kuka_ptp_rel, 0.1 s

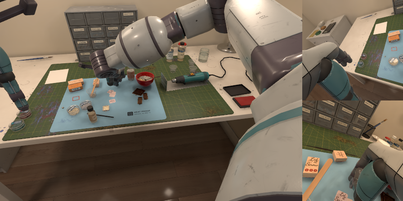R joints -33 120 45 101 48 -78 127, 787 -543 18, 18 -12 -98, 30 -94 17, 0, tips 30 54 100, 25 64 155, 9 55 93. L joints 135 19 -82 109 64 -97 87, 691 -127 256, 0 0 -100, -100 0 0, 119, tips 22 14 152, 30 -130 154, 6 -130 154. Torso joints 286. Camera 226 -69 492, 45 -63 -63, -81 -59 0

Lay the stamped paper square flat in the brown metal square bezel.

R: PTP_REL {A1 0.04, A2 0.67, A3 0.10, A4 1.34, A5 -2.08, A6 -2.04, A7 1.02}
R: SET_index({index_x 0.4, index_y -2.9, index_z -0.9})
L: PTP_REL {A1 0.17, A2 -0.02, A3 0.13, A4 -0.13, A5 0.13, A6 -0.07, A7 -0.14}
SET_torso({t1 -2.3})
